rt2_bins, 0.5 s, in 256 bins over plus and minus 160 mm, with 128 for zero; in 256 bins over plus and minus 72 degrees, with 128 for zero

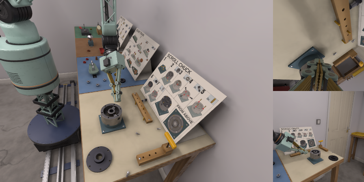R -151 -722 945, -68 -41 -61, 3 -84 54, 0. Base. Camera -639 -920 1419, 77 15 -62, 27 -96 9

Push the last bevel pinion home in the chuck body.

0 140 118 128 113 116 99 255 128 128 128
